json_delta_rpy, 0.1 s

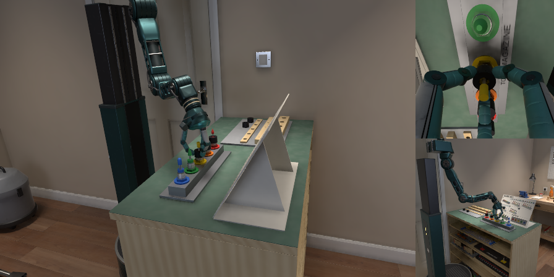R 450 -287 946, 1 0 -100, -88 48 -1, 28, tips 0 -23 152, 19 11 151, -20 11 151. Base. Camera 905 -1141 1332, -41 85 -33, 91 42 -7

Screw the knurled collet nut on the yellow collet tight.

{"arm": {"position": {"x": -0.4, "y": 0.4, "z": 0.5}, "rotation": {"roll": 0.0, "pitch": 0.3, "yaw": -0.2}, "grip": 0.09, "thumb": {"thumb_x": 0.0, "thumb_y": -8.0, "thumb_z": 4.5}, "index": {"index_x": 8.5, "index_y": 4.5, "index_z": 6.0}, "middle": {"middle_x": -9.5, "middle_y": 5.5, "middle_z": 6.5}}}
